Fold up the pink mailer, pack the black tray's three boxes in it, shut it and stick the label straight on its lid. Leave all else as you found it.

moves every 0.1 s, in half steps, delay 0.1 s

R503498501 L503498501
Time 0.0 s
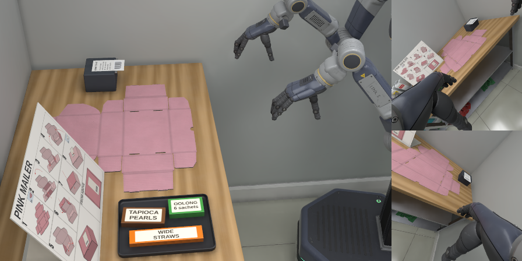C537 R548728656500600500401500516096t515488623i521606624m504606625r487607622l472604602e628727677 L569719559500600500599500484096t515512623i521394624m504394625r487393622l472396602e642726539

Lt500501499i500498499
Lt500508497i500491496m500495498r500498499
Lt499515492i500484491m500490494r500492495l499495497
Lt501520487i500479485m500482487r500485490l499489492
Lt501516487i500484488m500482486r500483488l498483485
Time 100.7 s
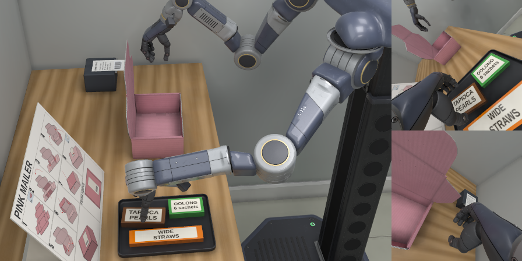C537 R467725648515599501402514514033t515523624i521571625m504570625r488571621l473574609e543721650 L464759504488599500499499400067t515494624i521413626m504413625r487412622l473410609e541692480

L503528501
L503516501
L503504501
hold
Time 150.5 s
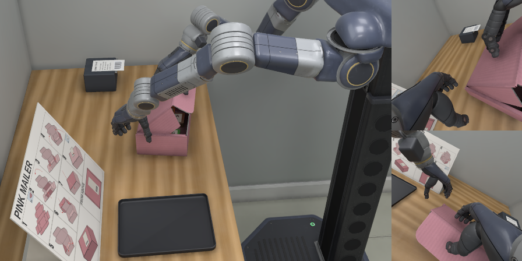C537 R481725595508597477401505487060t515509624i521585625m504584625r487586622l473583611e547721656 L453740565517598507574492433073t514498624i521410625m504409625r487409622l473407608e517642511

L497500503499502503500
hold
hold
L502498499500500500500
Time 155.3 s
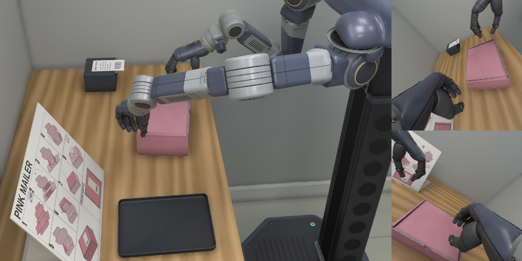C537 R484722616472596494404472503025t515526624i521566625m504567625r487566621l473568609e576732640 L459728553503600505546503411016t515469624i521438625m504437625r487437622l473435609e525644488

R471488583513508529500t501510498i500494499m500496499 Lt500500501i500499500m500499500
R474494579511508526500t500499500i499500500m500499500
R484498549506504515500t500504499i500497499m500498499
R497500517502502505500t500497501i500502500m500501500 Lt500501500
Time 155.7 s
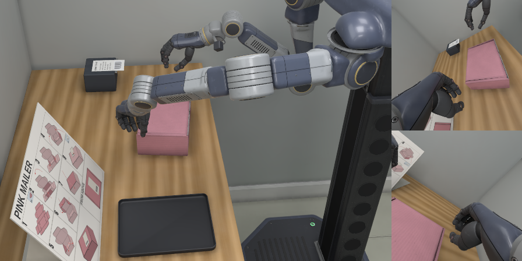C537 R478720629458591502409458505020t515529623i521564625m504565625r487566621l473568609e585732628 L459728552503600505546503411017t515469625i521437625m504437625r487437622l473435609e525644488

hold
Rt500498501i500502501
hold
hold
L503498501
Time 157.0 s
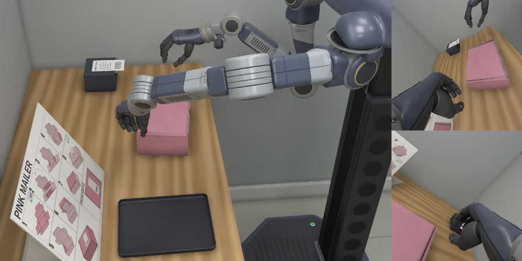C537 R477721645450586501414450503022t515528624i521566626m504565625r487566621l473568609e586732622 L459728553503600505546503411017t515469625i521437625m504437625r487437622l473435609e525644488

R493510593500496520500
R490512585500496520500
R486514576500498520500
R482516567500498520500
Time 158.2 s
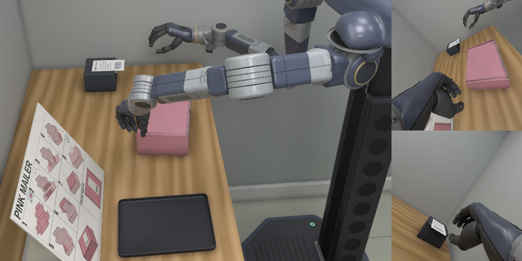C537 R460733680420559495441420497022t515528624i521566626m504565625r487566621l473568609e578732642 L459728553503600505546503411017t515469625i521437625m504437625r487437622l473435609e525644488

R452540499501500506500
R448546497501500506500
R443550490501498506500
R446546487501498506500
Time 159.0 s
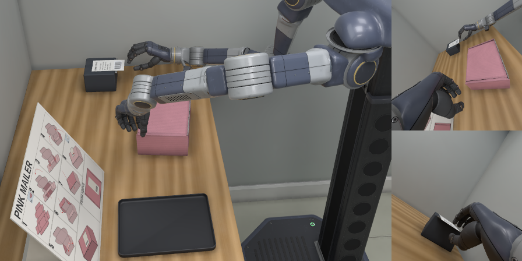C537 R442748678415552494448415496022t515528624i521566626m504565625r487566621l473568609e566729650 L459728553503600505546503411017t515469625i521437625m504437625r487437622l473435609e525644488

hold
hold
R475502498t500502499i500498499r500497500l500497500
R453504497t500506499i500496499m500499500
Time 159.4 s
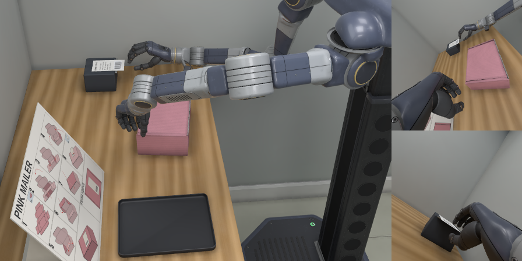C537 R440749678415553494448415496022t515529624i521565625m504565625r487566621l473568609e564728651 L459728553503600505546503411017t515469625i521437625m504437625r487437622l473435609e525644488

R452502495t500501500i500499500m500501500
R461500495t500504499i500498500m500499500
R479498496
hold
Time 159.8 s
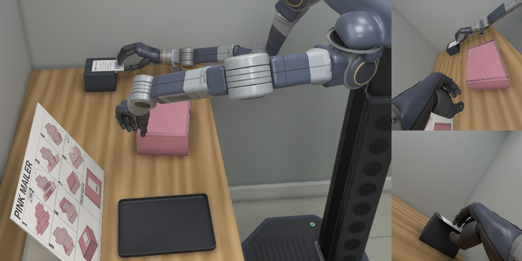C537 R431749677415553494448415496016t515532623i521563625m504565625r487564621l473565609e555725653 L459728553503600505546503411017t515469625i521437625m504437625r487437622l473435609e525644488

Rt500498501i500501500m500498500
Rt500499501i500499500m500499500r500495500l500496500
Rt500499501m500498500r500497500l500497500
Rt500503500i500497500m500496500r500495500l500495500
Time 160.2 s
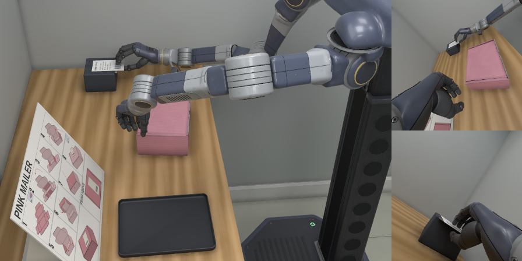C537 R431749677415553494448415496015t515532624i521562625m504563625r487561621l473563609e555725653 L459728553503600505546503411017t515469625i521437625m504437625r487437622l473435609e525644488

Rt500503500i500497500m500496500r500495500l500495500
Rt500503500i500497500m500496500l500495500
Rt500503500i500496500m500496500r500495500l500495500
Rt500503500i500496500m500495500r500495500l500495500
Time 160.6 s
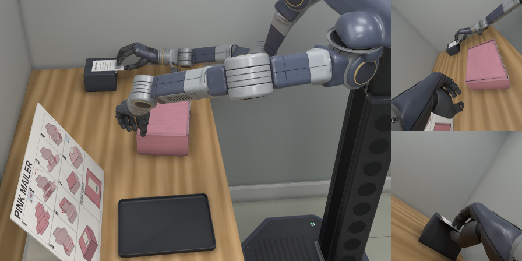C537 R431749677415553494448415496007t515536624i521558625m504558625r487556622l473557609e555725653 L459728553503600505546503411017t515469625i521437625m504437625r487437622l473435609e525644488

Rt500503500i500499500m499500500r500499500
Rt500503501i500502500m500501500r500501499
Rt499503501i500502500
Rt500505500
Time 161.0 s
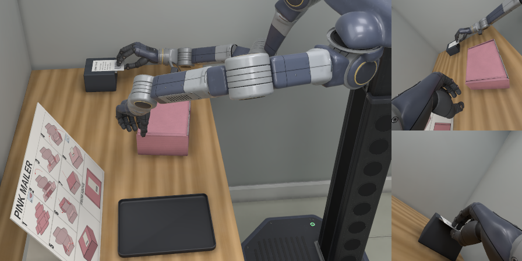C537 R431749677415553494448415496005t515539625i521559625m504558626r487556622l473553609e555725653 L459728553503600505546503411017t515469625i521437625m504437625r487437622l473435609e525644488

Rt500503498i500497499m500498499l500501500
Rt501505498i500496499m500497499
Ri500496499r501499500
R503496501t500504499i500496499m500496499
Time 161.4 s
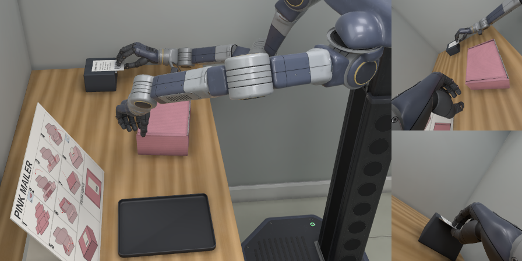C537 R431749677415552494448415496002t515541624i521558625m504558626r487556621l473554609e555725653 L459728553503600505546503411017t515469625i521437625m504437625r487437622l473435609e525644488

R504480500l500499500
R507460501r500499499
R512450501e522502510
R516448497
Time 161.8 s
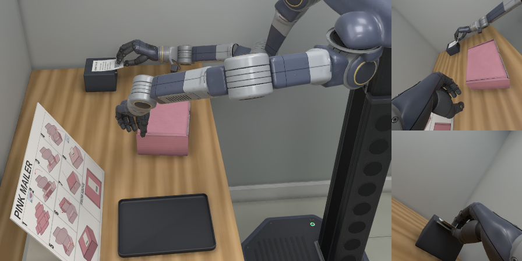C537 R432744677415553494447415496000t515543624i521556625m504556625r488555621l473553609e559726654 L459728553503600505546503411017t515469625i521437625m504437625r487437622l473435609e525644488

R520446480499502498500r500501501
R527446462
R538446442502504499500
R546450425502504499500
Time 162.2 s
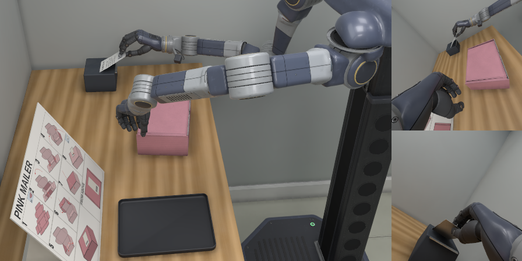C537 R438731670416554496446416497000t515543624i521556625m504555625r488556622l473553609e568729651 L459728553503600505546503411017t515469625i521437625m504437625r487437622l473435609e525644488

R548460420499504498500r500499500e553516461
R545472428
R528484455
R511494484500500500500e502502475
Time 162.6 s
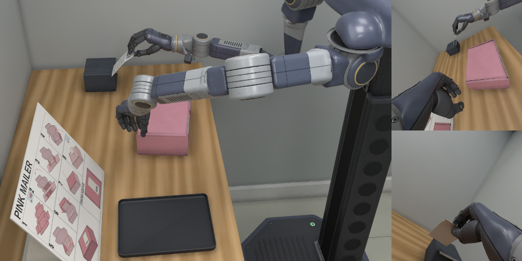C537 R446725656416555498445416499000t515543624i521556625m504555625r488555622l473553609e578732641 L459728553503600505546503411017t515469625i521437625m504437625r487437622l473435609e525644488

Rr500499500e491502480
hold
Re493500488
hold
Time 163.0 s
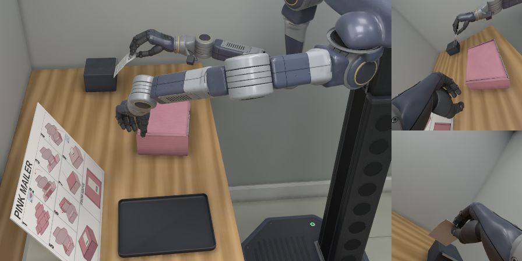C537 R446725655416555498445416499000t515543624i521556625m504555625r488554622l473553609e576732637 L459728553503600505546503411017t515469625i521437625m504437625r487437622l473435609e525644488

Rr500499500e493502488
R504498498t501502499 L502500505t500498500i500502500m500502500r500502500l500502500
R518498472500500500500 L502498543500504500500t500495499m500501500
R538498448500502500500 L502498584498508501500t500498500m500502500
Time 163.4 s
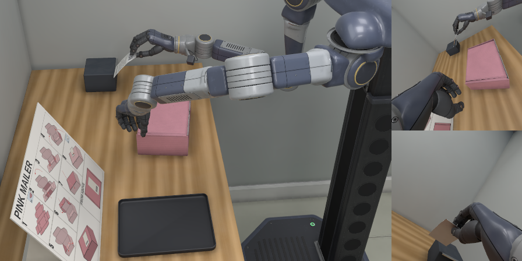C537 R447725654416555498445416499000t516543624i521556625m504555625r488553622l473553609e578733634 L459728554503600505546503411015t515468625i521438625m504438625r487438622l473436609e524644490

R547500433500502500500i500498500 L505500601499508503500
R548500431500504500500r500499500 L506498598499508503500t500501500
R548498431499504498500 L509500590499508503500
R549498428 L510502583499508503500
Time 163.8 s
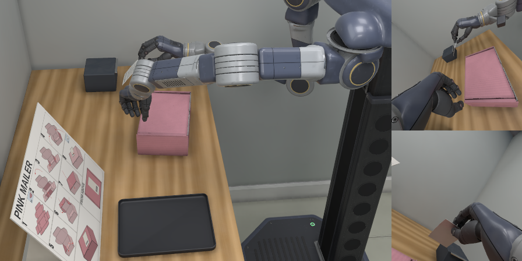C537 R459725638417556500444417500000t516542624i521555625m504555625r488552622l473553609e590731624 L460728578502600504539503408013t515467624i521439625m504439625r487439622l473437609e518644504

R551498427502502499500 L511502580501508502500
R552500429502502499500e558482483 L512502576501508502500
R548500431499502498500e553484507 L512506567499506503500
R547500433e547486527 L513508560499506503500
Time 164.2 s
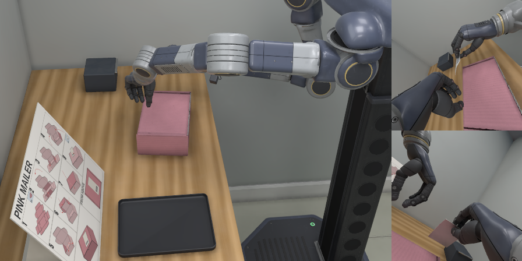C537 R470725621418557502443418501000t516542624i521555625m504555625r488552622l473553609e603727620 L462729595502600503533502406013t515467624i521439625m504439625r487439622l473437609e515646517

R550500434500502500500r500499500 L516526556501504502500
R554502430 L521552552
R539518445499502498500 L518550536
R514546476i499498499 L508522514
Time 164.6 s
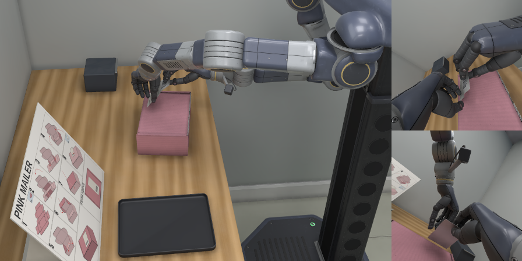C537 R479726609418557503443418502000t516542624i521555625m504555625r488551622l473553609e612724626 L465737606502600503531502405013t515467624i521439625m504439625r487439622l473437609e514652526

R506556493 L503502501501500502500
R514552498t500503499
R522548501
R521542502500500500500
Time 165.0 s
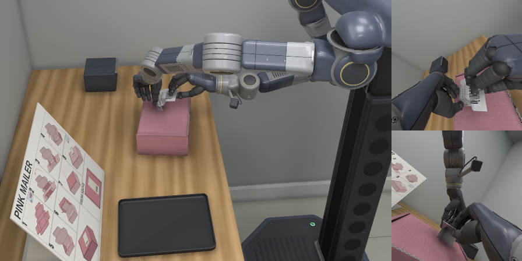C537 R483738607418557503443418502000t516541624i520555625m504555625r488551622l473553609e613724633 L465739606501600503531503405014t515467624i521438625m504439625r487439622l473437609e514652526

R515530500t500504499i500499500r500499500 Li500502500
hold
Ri500498499
Li500499500
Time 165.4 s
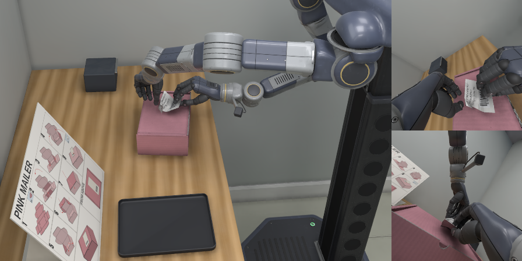C537 R484742607418557503443418502000t516542624i520556625m504555625r488551622l473553609e613724635 L465738606501600503531503405013t515467624i521440625m504439625r487439622l473437609e514652526

Ri500497499 Li500499500
L492486486
L477466462
R502488499 L471460440
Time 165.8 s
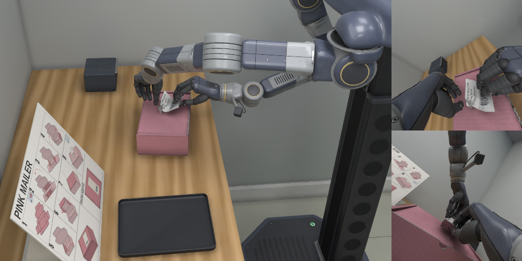C537 R484742607418557503443418502000t516542624i521555625m504555625r488550622l473553609e613724635 L464736604501600503531503405013t515467624i521439625m504439625r487439622l473437609e514651523

R504470498 L479470428
R502458499 L487482421
R500456500 L488488413
R497456499 L491492434
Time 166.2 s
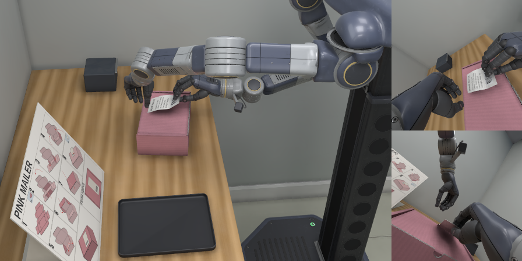C537 R484735607418557503443418502000t516542624i521555625m504555625r488550622l473553609e615723631 L459731588501600503531503405013t515467624i521439625m504439625r487439622l473437609e516649510

R492458501 L497496473
R486458502 L501500497
R481460502e485506461
R486470502e485504472
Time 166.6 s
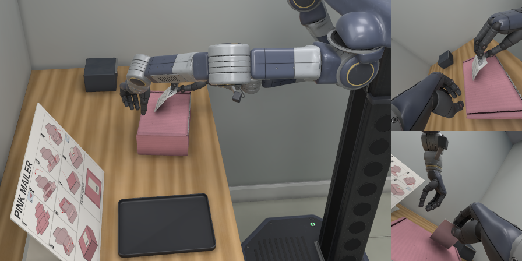C537 R481725607418558503443418502000t516542624i521555625m504555625r488550622l473553609e614723623 L458730582501600504531503405013t515467624i521439625m504439625r487439622l473437609e516649508

R496484500
hold
hold
hold
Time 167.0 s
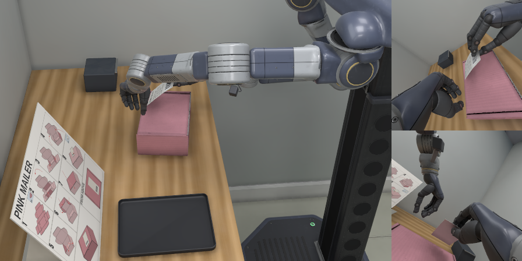C537 R480723607418557503443418502000t516542624i521555625m504555625r488550622l473553609e613723621 L458730582501600503531503405013t515467624i521439625m504439625r487439622l473437609e516649508

hold
hold
R503500501
hold
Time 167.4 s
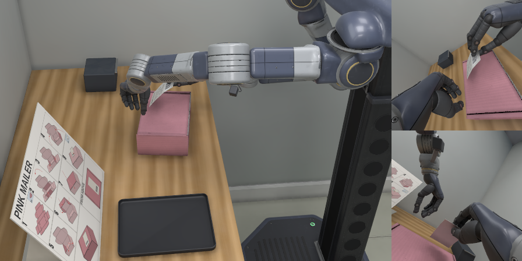C537 R480723607418557503443418502000t516542624i521555625m504555625r488550622l473553609e613723622 L458730582501600503531503405013t515467624i521439625m504439625r487439622l473437609e516649508

R503500501
hold
hold
R487514501494492501500
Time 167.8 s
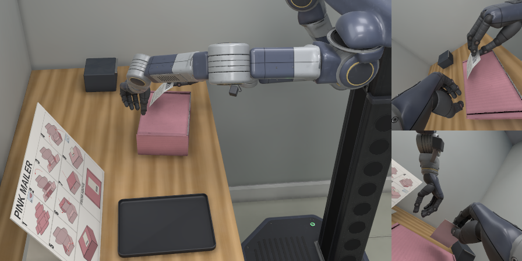C537 R480724607418557502443418502000t516542624i521555625m504555625r488550622l473553609e613723622 L458730582501600503531503405013t515467624i521439625m504439625r487439622l473437609e516649508

R475528502489484500500
R483532501492488501500
R500534500
R517532499500500500500
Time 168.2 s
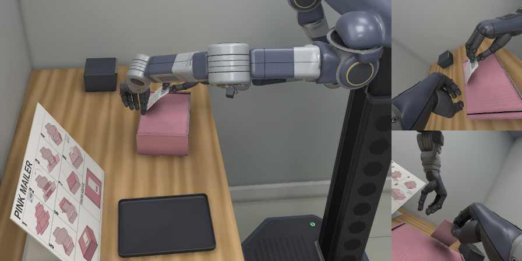C537 R477731607418557493443418502000t516542624i521555625m504555625r488550622l473553609e608726631 L458730582501600503531503405013t515467624i521439625m504439625r487439622l473437609e516649508

R528530499
R530532500
R526534499
R520536500
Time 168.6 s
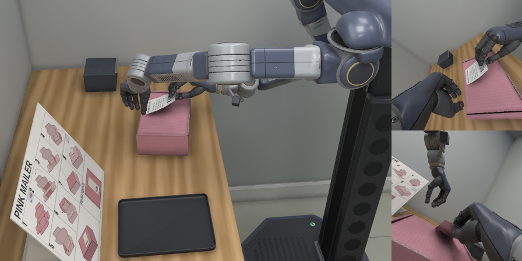C537 R483738607418557493443418502000t516542624i521555625m504555625r488550622l473553609e612724637 L458730582501600503531503405013t515467624i521439625m504439625r487439622l473437609e516649508

R518534501
R511520500
hold
R502498499
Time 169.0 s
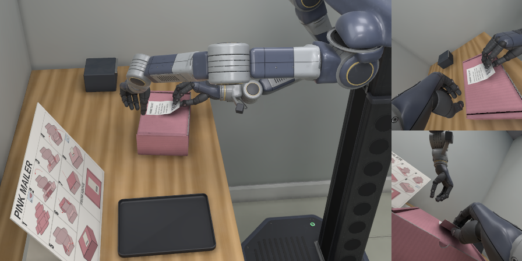C537 R484742607418557493443418502000t516542624i521555625m504555625r488550622l473553609e612724640 L458730582501600503531503405013t515467624i521439625m504439625r487439622l473437609e516649508

hold
hold
hold
R503500501 L514504537
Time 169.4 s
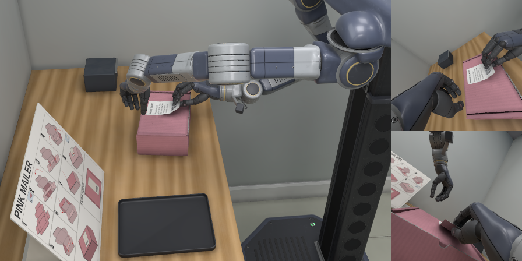C537 R484742607418557493443418502000t516542624i521555625m504555625r488550622l473553609e612724640 L458730582501600503531503405013t515467624i521439625m504439625r487439622l473437609e516649508

R503502501 L524512575
L529522586
R503502501 L528530577
L526542565
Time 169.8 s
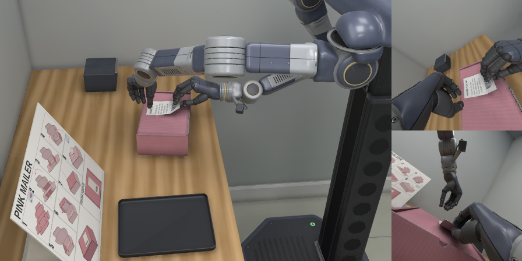C537 R484743607418557493443418502000t516542624i521555625m504555625r488550622l473553609e612724640 L464736601501600503531503405013t515467624i521439625m504439625r487439622l473437609e514650520

L522550554
L514540531
L506524508
L504514498
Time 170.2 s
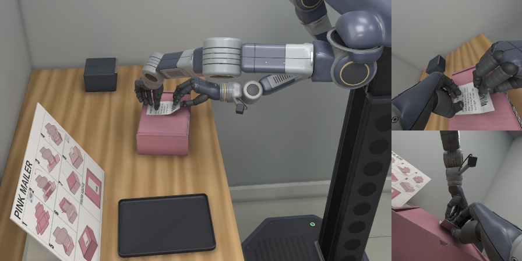C537 R484743607418557493443418502000t516542624i521555625m504555625r488550622l473553609e612724640 L466744606501600503531503405013t515467624i521439625m504439625r487439622l473437609e513656526

Rt500502499i500498499 L504512498
Rt500501500i500499500 L504510498
Rt500499500i500501500m500501500r500501500l500501500
Rt500498500i500503500m500502500r500503500l500503500
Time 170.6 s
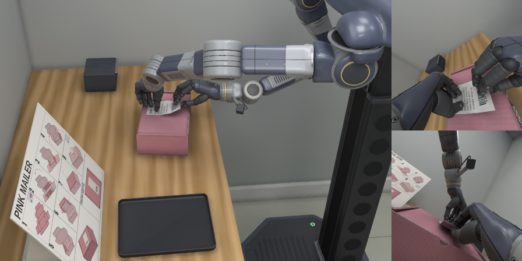C537 R484743607418557493443418502000t516542624i521555625m504555625r488551622l473553609e612724640 L466745606501600503531503405013t515467624i521439625m504439625r487439622l473437609e513657527

Rt500497500i500504500m500504500r500504500l500504500 Lt500501501
Rt500495500i500505500m500505500r500505500l500505500
Ri500502500m500503500r500503500l500503500
Rt500497500m500501500 L504510498
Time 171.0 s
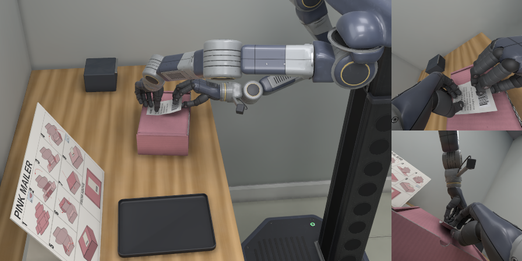C537 R484743607418557493443418502008t516537624i521560625m504560625r488556622l473559609e612724640 L466745606501600503531503405013t515467625i521439625m504439625r487439622l473437609e513657527

Rt500498500 Lt499501500
hold
hold
hold
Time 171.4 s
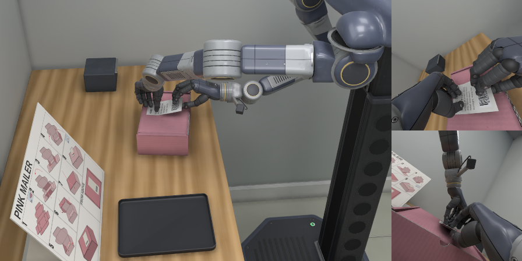C537 R484743607418557493443418502010t516535624i521560625m504560625r488556622l473559609e612724640 L466745606501600503531503405013t515467624i521439625m504439625r487439622l473437609e513657527

hold
Rt500501500
hold
hold
Rt500501500
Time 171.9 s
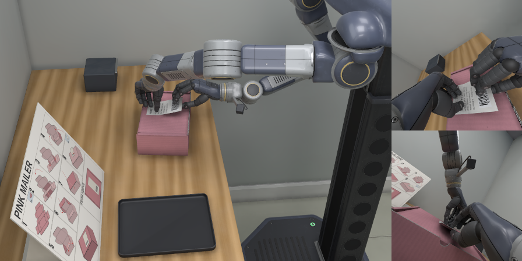C537 R484743607418557493443418502009t516536624i521560625m504560625r488556622l473559609e612724640 L466745606501600503531503405013t515467624i521439625m504439625r487439622l473437609e513657527

hold
Lt498501501
hold
hold
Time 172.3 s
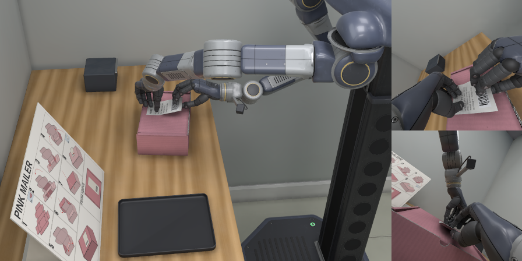C537 R484743607418557493443418502008t516537624i521560625m504560625r488556622l473559609e612724640 L466745606501600503531503405013t515467625i521439625m504439625r487439622l473437609e513657527

R504500498
R508500499
R511500500 Lt498502500
R513498499
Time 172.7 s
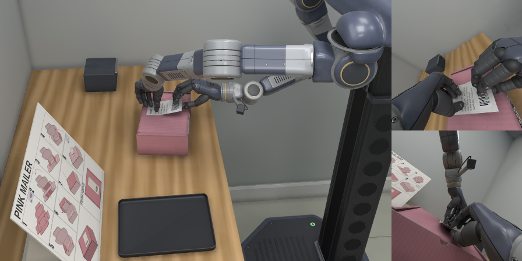C537 R485743607418557494443418502008t516537624i521560625m504560625r488556622l473559609e613723640 L466745606501600503532503405013t515467625i521439625m504439625r487439622l473437609e513657527

hold
Lt498502500
hold
R504498500t500498500r500504500l500504500
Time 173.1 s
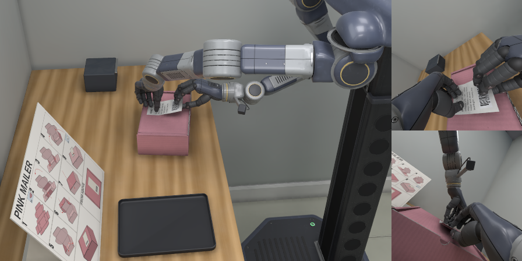C537 R486743607418557493443418502008t516537624i521560625m504560625r488556622l473559609e614723641 L466745606501600503531503405013t514467624i521439625m504439625r487439622l473437609e513657527

R504498500t500497500i500501500r500505500l500505500 Lt499502500
R520496500t499497500
R539490500m500501500r500502500 L504506498
R557480510 L510494498
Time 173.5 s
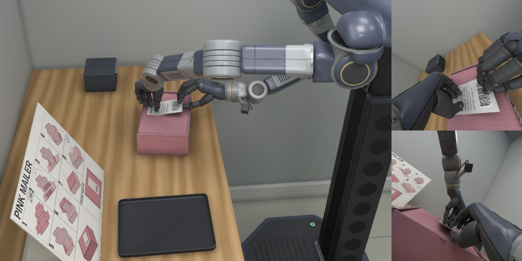C537 R492741607418557494443418502012t515534624i521561625m504561625r488561622l473564609e617721642 L466745606501600503531503405013t514468624i521439625m504439625r487439622l473437609e513657527

R563472518t500499501 L514480496
R541480515 L510480498t501500500
Re518490486 Lt501499500
Re512500464
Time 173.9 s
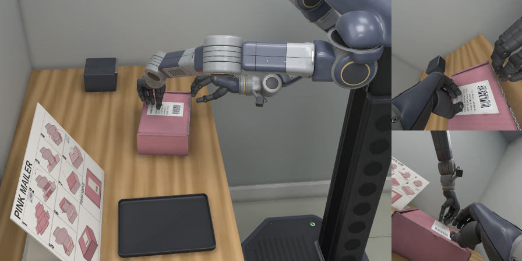C537 R500738610418557493443418502013t515533625i521561625m504561625r488561622l473564609e626714644 L468742606501600503531503405014t514468624i521439625m504439625r487439622l473437609e514654525

Rt500499500i500501501r500501500e511498465
R505490511500500496500t500491500i500509501m500509501r500509500l500509500e520488465 L521498497
R511474535502502486500t500483499i500517500m500517500r500516500l500513501 L554498498
R513462553504504479500t500476500i500522500m500522501r500521500l499523500 L554504498
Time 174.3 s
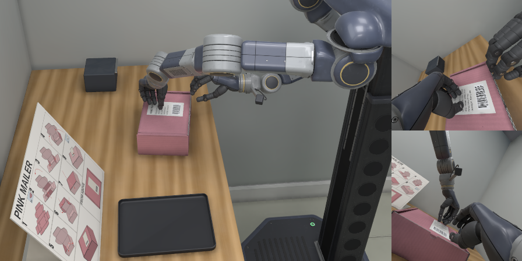C537 R500736614421561495439421502030t515525625i521570626m504570625r488570622l473572610e630711636 L473742606501600503531503405014t515468624i521439625m504439625r487439622l473437609e514650524

R513460560503504477500i500517500m500516500r500514500l500517499 L528510499
R513460564503504477500t500490500m500509500r500510500 L506516499
R511460569504506479500r500505500 L500518500
R510460577504506479500l500501500 L500512500500502500500
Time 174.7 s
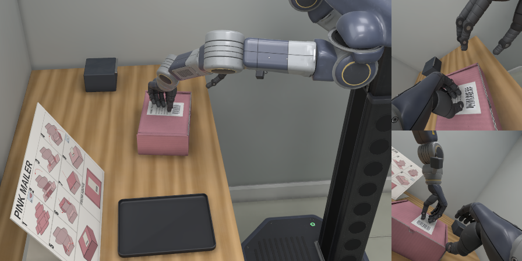C537 R503726631435576500424435503064t515507625i521586626m504586625r488587622l473589609e634708624 L476745606501600504531503405014t515468624i521439625m504439625r487439622l473437609e514651524

R512458582505504476500 Lt500499500
R512470562503502483500
R507488525501502493500
R502500504
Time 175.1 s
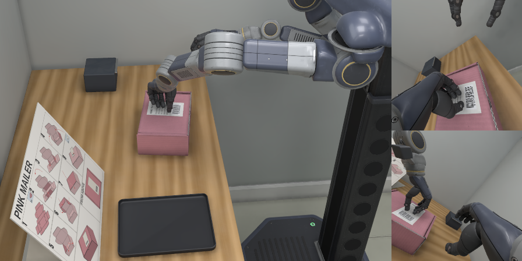C537 R505721641442582502418442503065t515507625i521586626m504587625r488587622l473589609e628713621 L476745606501600503531503405014t516468624i521439625m504439625r487439622l473437609e514651524

Lt499499500
hold
Lt499499500
hold
Lt498498500
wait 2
L505496491t498498500
